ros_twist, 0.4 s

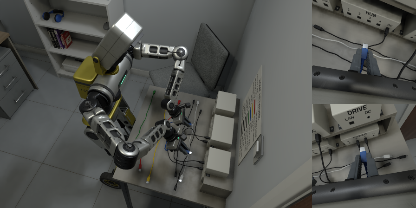R 499 -159 162, 64 -4 -77, -6 -100 0, 14. L 476 55 93, 63 9 -77, 14 -99 0, 14. Base. Camera 502 -746 1285, -17 59 -79, 96 29 1

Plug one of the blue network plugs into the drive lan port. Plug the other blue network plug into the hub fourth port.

right_twist: {linear: {x: 0.131, y: 0.022, z: -0.010}, angular: {x: 0.00, y: 0.00, z: 0.15}}
right_gripper: {position: 0.000}
left_twist: {linear: {x: 0.136, y: -0.038, z: -0.077}, angular: {x: 0.01, y: 0.00, z: -0.26}}
left_gripper: {position: 0.000}
cmd_vel: {linear: {x: 0.000, y: 0.000}, angular: {z: 0.000}}
